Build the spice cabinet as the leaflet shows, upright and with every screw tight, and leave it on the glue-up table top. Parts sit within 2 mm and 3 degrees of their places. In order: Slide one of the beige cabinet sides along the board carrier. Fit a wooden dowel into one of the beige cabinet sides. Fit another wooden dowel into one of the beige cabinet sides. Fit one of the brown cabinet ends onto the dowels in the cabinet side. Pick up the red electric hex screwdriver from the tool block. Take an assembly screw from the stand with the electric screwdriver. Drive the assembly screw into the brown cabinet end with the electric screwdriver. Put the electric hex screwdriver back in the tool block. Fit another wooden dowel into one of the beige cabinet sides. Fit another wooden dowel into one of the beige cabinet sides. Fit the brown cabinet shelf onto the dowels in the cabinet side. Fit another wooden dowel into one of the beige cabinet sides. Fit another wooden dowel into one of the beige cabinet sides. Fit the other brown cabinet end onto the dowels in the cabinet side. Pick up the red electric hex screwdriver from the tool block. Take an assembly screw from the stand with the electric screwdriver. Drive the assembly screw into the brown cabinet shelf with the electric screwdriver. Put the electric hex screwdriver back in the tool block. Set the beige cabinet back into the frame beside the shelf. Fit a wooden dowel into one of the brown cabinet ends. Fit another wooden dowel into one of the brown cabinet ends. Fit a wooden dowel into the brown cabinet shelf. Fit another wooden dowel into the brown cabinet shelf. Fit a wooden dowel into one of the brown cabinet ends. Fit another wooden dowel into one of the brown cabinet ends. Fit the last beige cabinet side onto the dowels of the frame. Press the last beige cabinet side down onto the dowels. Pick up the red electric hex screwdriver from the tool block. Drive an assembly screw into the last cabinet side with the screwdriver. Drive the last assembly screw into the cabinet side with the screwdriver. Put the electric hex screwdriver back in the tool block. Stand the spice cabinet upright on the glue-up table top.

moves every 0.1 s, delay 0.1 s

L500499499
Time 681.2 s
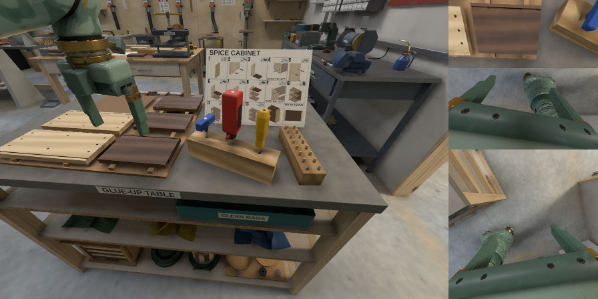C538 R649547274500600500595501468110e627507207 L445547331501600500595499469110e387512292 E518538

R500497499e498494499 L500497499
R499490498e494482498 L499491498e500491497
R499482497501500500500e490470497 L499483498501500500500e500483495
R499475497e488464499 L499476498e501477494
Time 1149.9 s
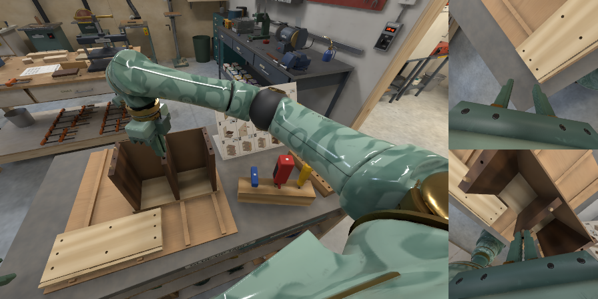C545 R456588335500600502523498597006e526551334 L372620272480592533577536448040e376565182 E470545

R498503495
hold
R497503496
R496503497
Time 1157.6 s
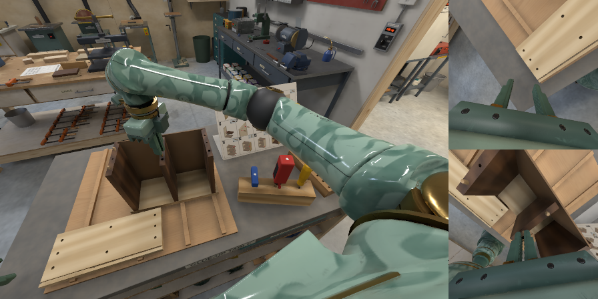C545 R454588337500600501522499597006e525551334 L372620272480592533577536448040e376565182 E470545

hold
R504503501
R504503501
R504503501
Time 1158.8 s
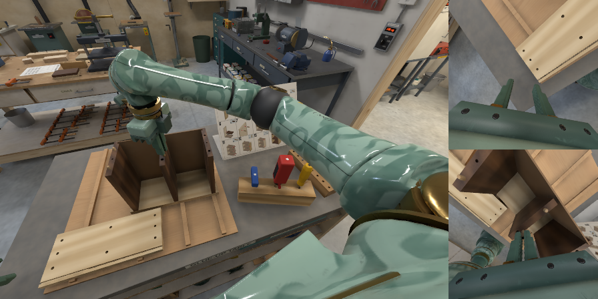C545 R456588337500600502523499597006e527551335 L372620272480592533577536448040e376565182 E470545

R502503497
R502503496
R501503496
R501503496
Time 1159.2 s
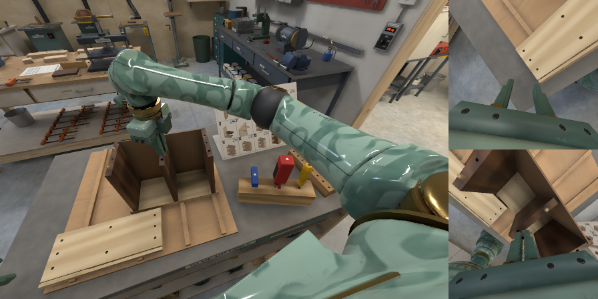C545 R456588336500600502523498597006e527551335 L372620272480592533577536448040e376565182 E470545

R501503496
R500503495
hold
hold
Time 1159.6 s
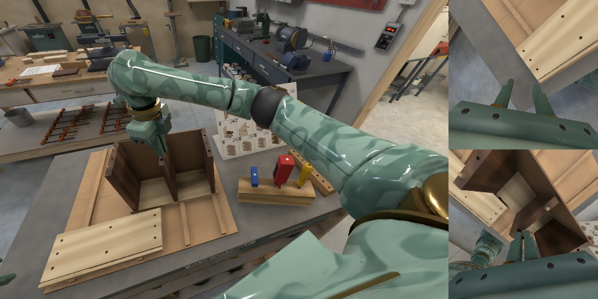C545 R456588335500600502523498597006e527550334 L372620272480592533577536448040e376565182 E470545

R500504497
R499503496
hold
R499503496
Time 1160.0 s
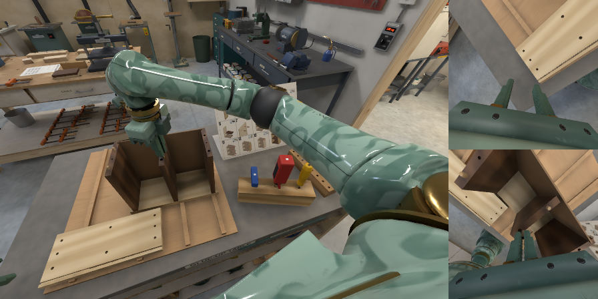C545 R456588335500600502523498597006e527550334 L372620272479592533577536448040e376565182 E470545

R498503496
hold
R498503497
R497503497
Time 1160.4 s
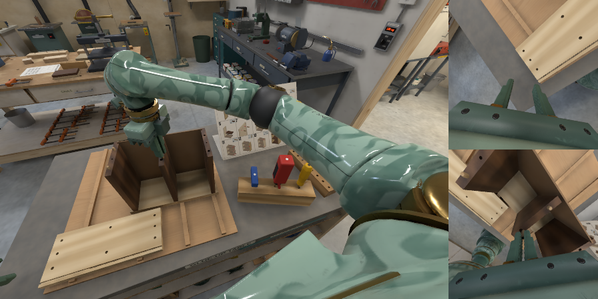C545 R455588335501600502523498597006e526550334 L372620272479592533577536448040e376565182 E470545

hold
R497503498
R497503498
R497503498
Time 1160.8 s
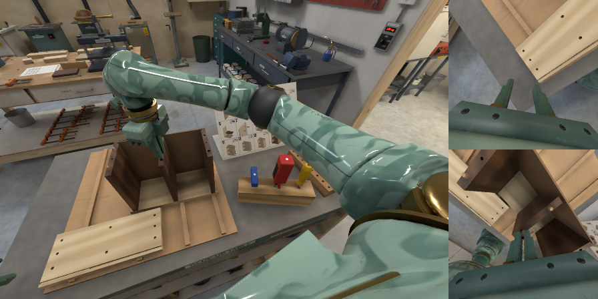C545 R455588334501600502523498597006e525550334 L372620272479592533577536448040e376565182 E470545

R497503499
hold
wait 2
R498504500
R499506501
